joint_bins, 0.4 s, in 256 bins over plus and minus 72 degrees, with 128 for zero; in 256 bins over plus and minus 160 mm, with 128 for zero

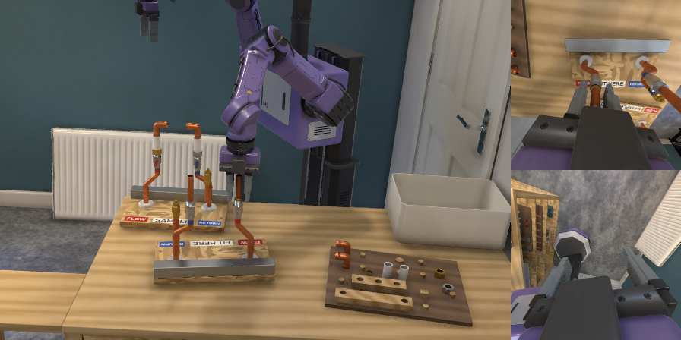R joints 163 -16 -48 87 60 -113 -7, 421 -409 422, 0 0 -100, 0 -100 0, 94. L joints 134 -10 -52 89 66 -83 28, 491 473 211, 0 0 -100, 86 -51 0, 31. Torso joints 690. Base. Camera 1100 1671 878, -44 -80 -41, -89 46 4

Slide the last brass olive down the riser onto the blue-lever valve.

128 128 128 128 128 128 128 255 130 128 128 128 127 126 129 86 128 128 128 128
